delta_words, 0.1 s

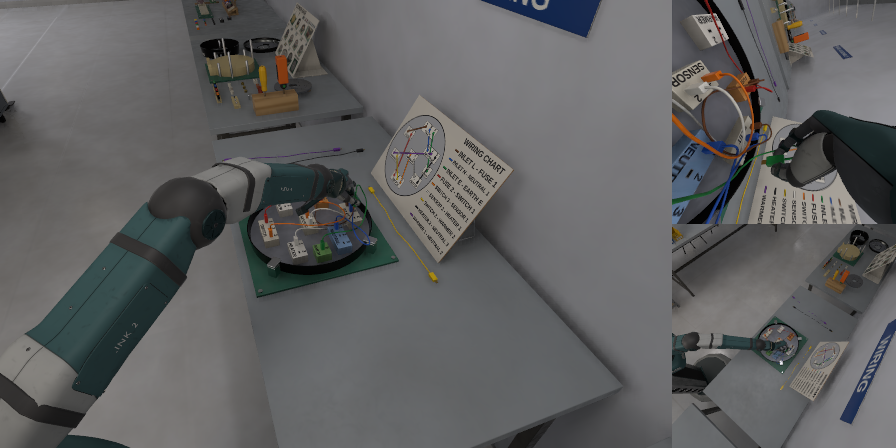R 50 636 855, 55 82 18, -7 -17 98, 0, tips 13 36 124, 20 57 125, 7 45 63. Base. Camera 766, 0 65 76, 100 0 0

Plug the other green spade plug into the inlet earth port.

R left 2 down 15 tipnear 5 ccw 7 tipright 8t505518493i499482492m500500500 B500500500
